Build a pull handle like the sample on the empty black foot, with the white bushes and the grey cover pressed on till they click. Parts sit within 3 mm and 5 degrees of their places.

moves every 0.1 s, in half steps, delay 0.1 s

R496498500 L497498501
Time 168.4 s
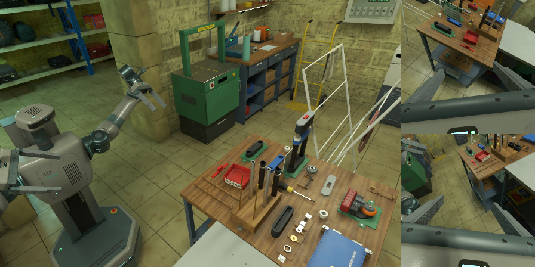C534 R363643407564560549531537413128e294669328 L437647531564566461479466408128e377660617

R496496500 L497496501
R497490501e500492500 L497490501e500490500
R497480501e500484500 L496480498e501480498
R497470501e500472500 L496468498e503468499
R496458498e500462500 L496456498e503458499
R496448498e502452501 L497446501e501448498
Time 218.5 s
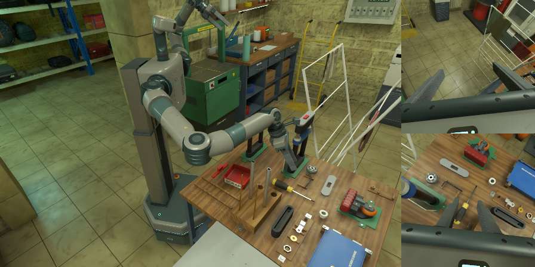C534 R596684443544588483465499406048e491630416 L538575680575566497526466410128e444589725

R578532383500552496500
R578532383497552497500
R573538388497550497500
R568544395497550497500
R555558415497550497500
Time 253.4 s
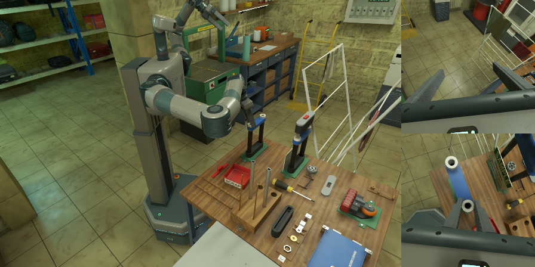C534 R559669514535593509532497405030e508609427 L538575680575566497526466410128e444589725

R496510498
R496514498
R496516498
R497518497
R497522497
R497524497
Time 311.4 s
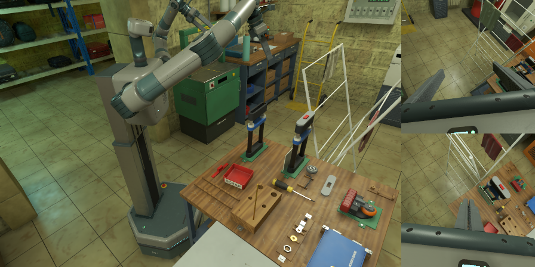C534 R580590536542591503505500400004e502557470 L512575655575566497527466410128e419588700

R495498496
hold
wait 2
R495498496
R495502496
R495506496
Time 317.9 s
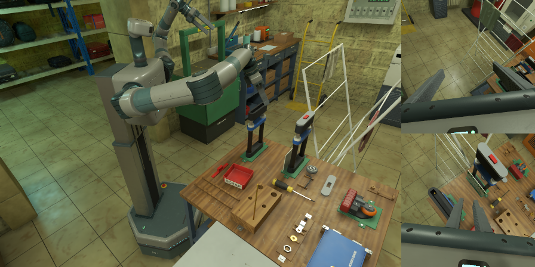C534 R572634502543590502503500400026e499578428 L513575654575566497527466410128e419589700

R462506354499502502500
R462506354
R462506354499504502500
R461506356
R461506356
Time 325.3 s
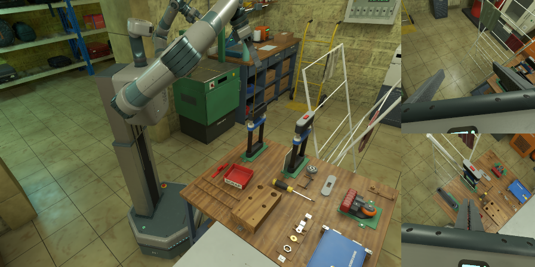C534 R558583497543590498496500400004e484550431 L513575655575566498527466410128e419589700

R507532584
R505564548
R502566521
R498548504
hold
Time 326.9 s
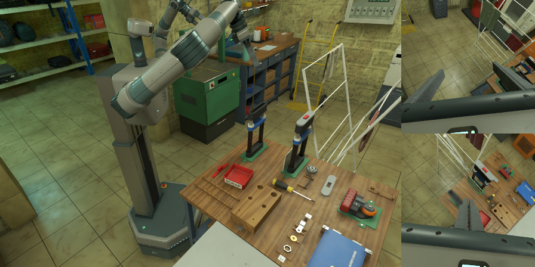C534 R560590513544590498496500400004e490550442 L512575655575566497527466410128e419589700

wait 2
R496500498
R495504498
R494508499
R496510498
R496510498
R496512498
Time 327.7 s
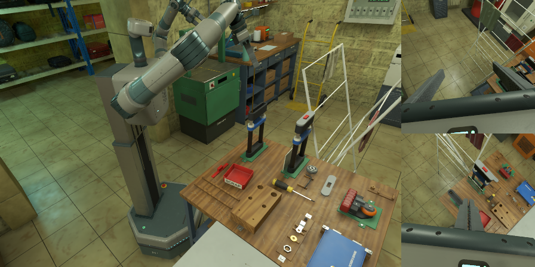C534 R560591513544590498496500400004e490551442 L512575655575566497527466410128e419589700

R496512498
R496512498
R496510498
R497510497
R497510497
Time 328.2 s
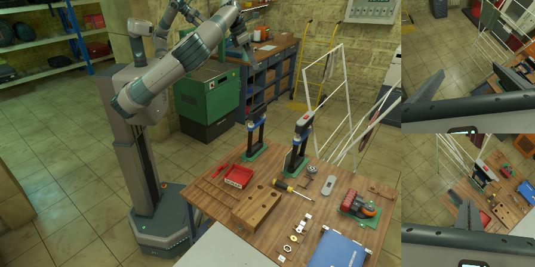C534 R560594513544590498496500400004e490552441 L512575655575566497527466410128e419589700

R497512497
R496510498
hold
R496502498
hold
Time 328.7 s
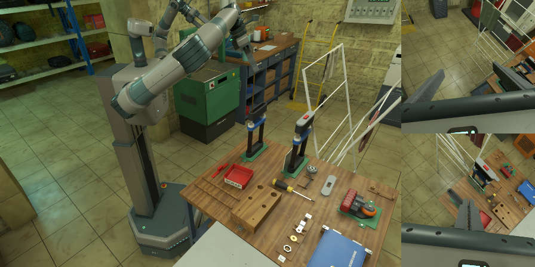C534 R560596513544590498496500400004e491553440 L512575655575566497527466410128e419589700

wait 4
R496498500
hold
hold
R496518498
R497542497
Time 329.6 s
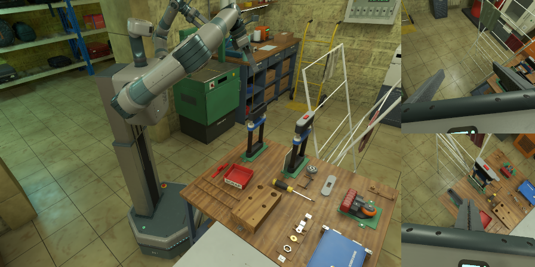C534 R560596513544590498496500400004e491553440 L512575655575566497527466410128e419589700

R499572497
R499594497
R499606497
R496612498e524548486
R496614498e523548488
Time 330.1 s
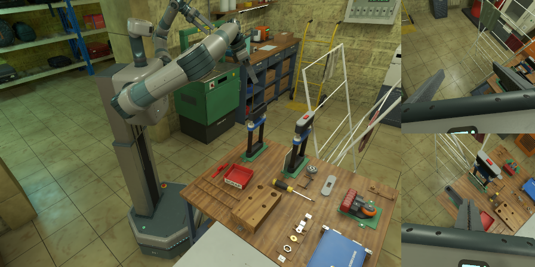C534 R560612513544590498496500400004e494559438 L513575655575566497527466410128e419589700

R496614500
R496614498
R496610498
R496600498
R496586498
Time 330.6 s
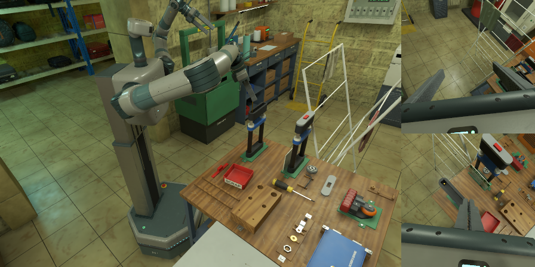C534 R560635513544590498496500400004e499569435 L512575655575566497527466410128e419589700

R496568498
R496552498
R496534498
R496516498
hold
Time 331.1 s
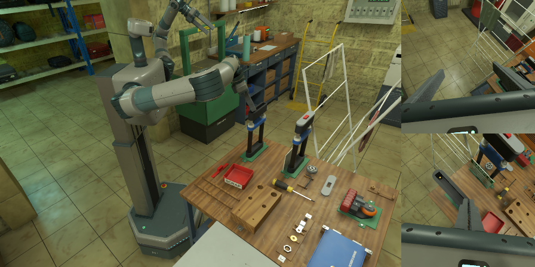C534 R560648513544590498496500400004e502577435 L512575655575566497527466410128e419589700

hold
hold
R496498498500500500517
hold
hold
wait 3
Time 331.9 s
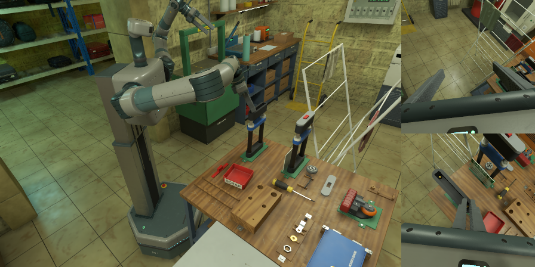C534 R560648513544590498496500400020e502578435 L512575655575566497527466410128e419589700

hold
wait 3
R498474499e495482502
R495452498500496500503e488472497
R479438488500482500500e474468475
R458448477499470502500
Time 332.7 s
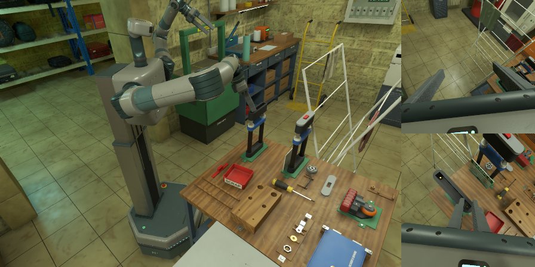C534 R560645513544590498496500400024e501576435 L513575655575566497527466410128e419589700

R434490462498462504500
R415536449498460504503
R405574443498462504500
R400594440500462504500
R397600441500464504500e448568405
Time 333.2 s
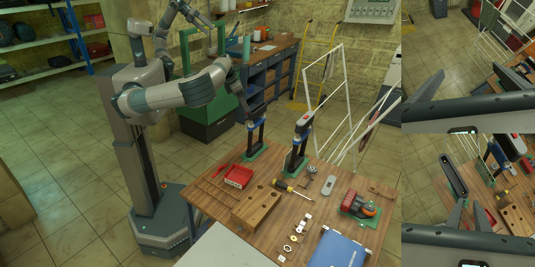C534 R548645506542590507519499402027e493577421 L512575655575566497527466410128e419589700

R397600441500464504504e442566409
R397600441498464504500
R401604443498462504500
R407612448498462504500
R419622456498460504500e443588436
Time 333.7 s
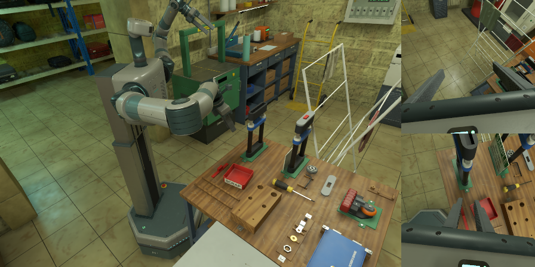C534 R528665495537591517543499410031e482591402 L512575655575566497527466410128e419589700

R433632464498462504500e451592448
R449640473498462504500e462590462
R463642484498462504500e479588478
R475638491498466504500e491580491
R486618496499474502500e498570499
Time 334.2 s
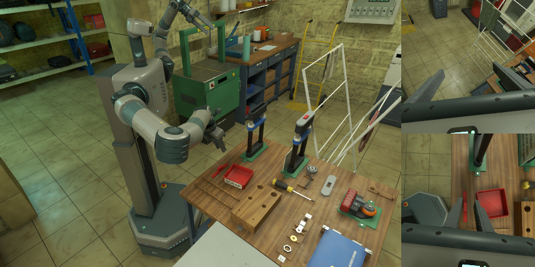C534 R516691488530592525566499425031e473609392 L512575655575566497527466410128e419589700

R492592499500482500500e501554503
R496556498e501532503
R496526498500496500500e501518503
hold
hold
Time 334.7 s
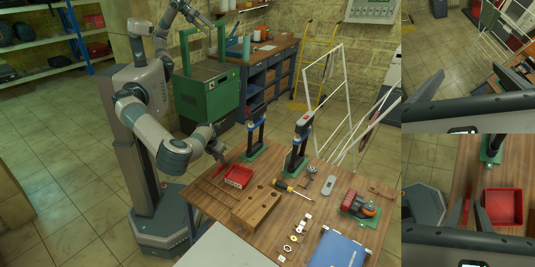C534 R514709488525592528575500433031e472619392 L513575655575566497527466410128e419589700

hold
hold
hold
hold
R500498500
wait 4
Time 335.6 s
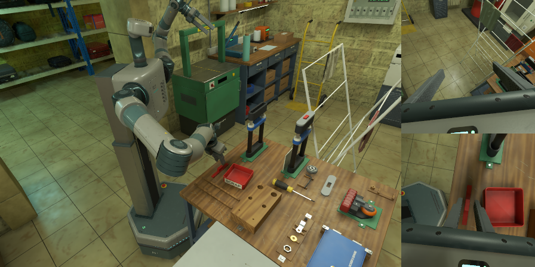C534 R515709488525593528575500433031e472620392 L512575655575566497527466410128e419589700

R496520498
R496542498
R496558498
R497558497e500538504
R497542497e499526502
Re501512503
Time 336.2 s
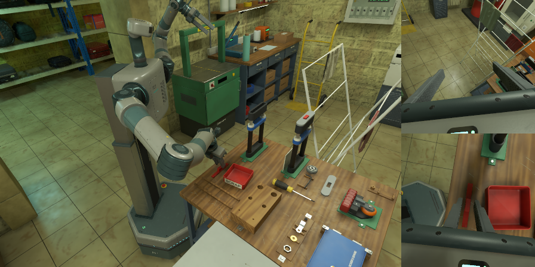C534 R514717488525593528575500433031e473625393 L512575655575566497527466410128e419589700

hold
hold
hold
R500498500500500500470
hold
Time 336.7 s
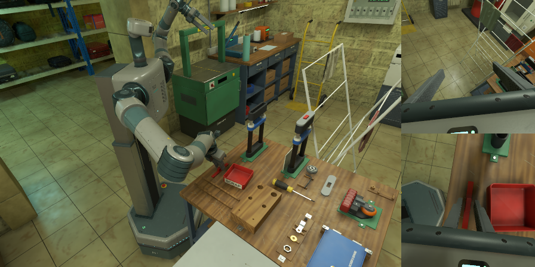C534 R514719488525593528575500433031e473627393 L512575655575566497527466410128e419589700

hold
hold
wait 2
R496478498
R498454499
R498418499e496446489
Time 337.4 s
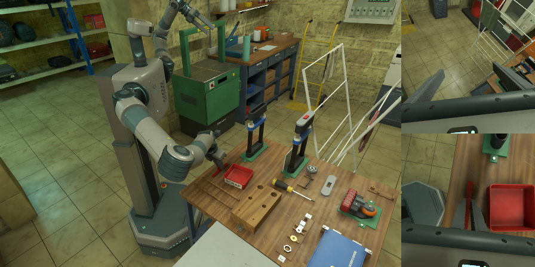C534 R514718488525593528575500433013e473626393 L513575655575566497527466410128e419589700

R498390499e496422489
R499370502e495410491 Le502500501
R499360506500500500500e497400497
R503358512e498402499
R507356518e504402511
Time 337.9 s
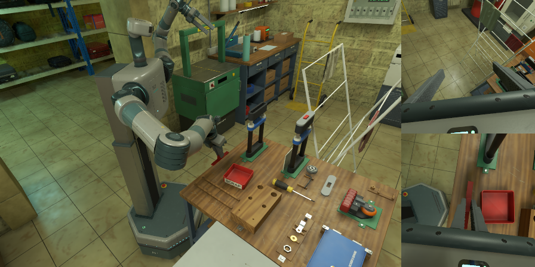C534 R515696488525592528574500433013e472612392 L512575655575566497527466410128e419589700

R514358528e513404521
R521362538500500500500e521406531
R531368549e532408542
R540376557e538414552
R556384562e545422561
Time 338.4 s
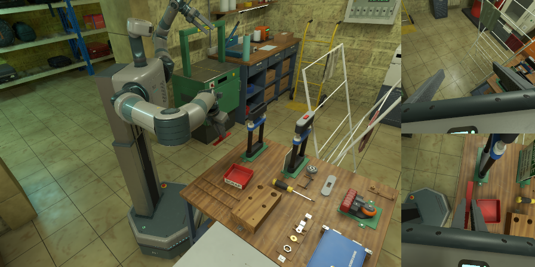C534 R519668495525593528574500433013e475593396 L512575655575566497527466410128e419589700

R568392563
R581400564
R591406562
R598412561501502498500
R603418559
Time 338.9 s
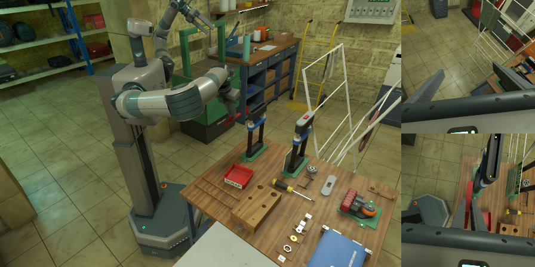C534 R535648508525593528574500433013e484580409 L513575655575566497527466410128e419589700

R607422556
R608424557e550472585
R611428556e551476592
R607442554e549484592
R592486545e547506577
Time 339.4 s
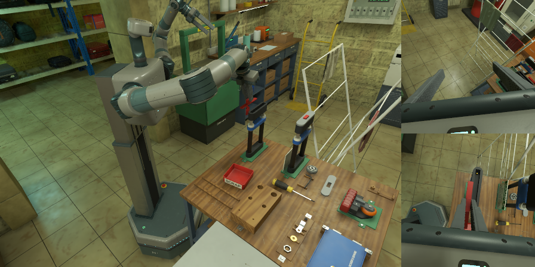C534 R557633519525593528574500433013e495574425 L512575655575566498527466410128e419589700

R569536532e541526555
R542564519
R519566506
R504546500
hold
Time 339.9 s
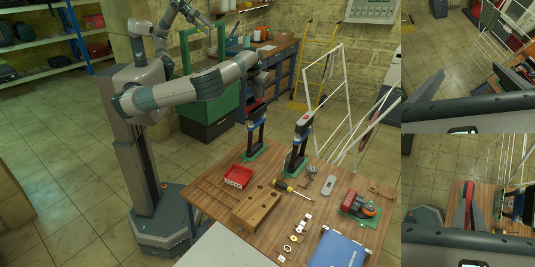C534 R568640525526593528574500433013e502577436 L513575655575566497527466410128e419589700

hold
hold
hold
hold
hold
hold
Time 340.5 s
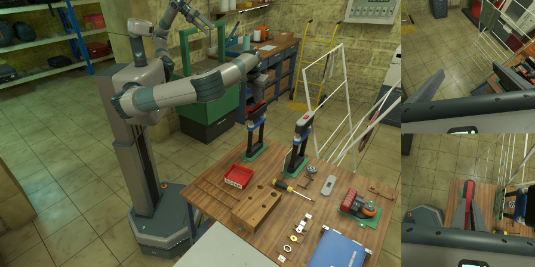C534 R568642525526592528574500433013e503579435 L513575655575566497527466410128e419589700

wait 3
R496500498
R496504498
R496508498
R498510499
R498510499
R498510499
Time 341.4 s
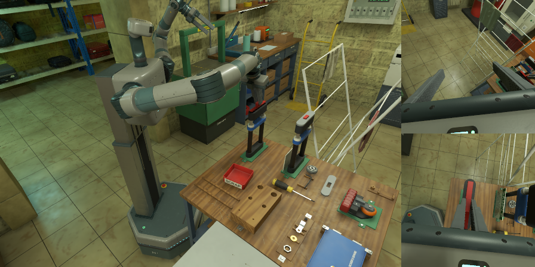C534 R568643525526592528574500433013e503579435 L512575655575566497527466410128e419589700

R496510498
R496512498
R496512498
R496512498
R496510498
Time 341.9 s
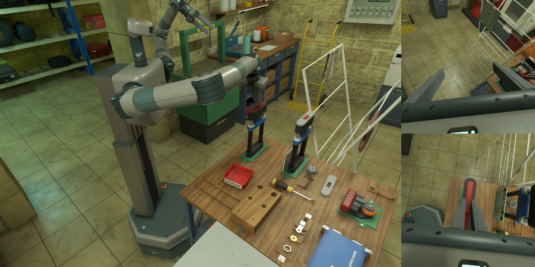C534 R568646525526592528574500433013e503581435 L512575655575566497527466410128e419589700

R496510498
R496508498
hold
hold
hold
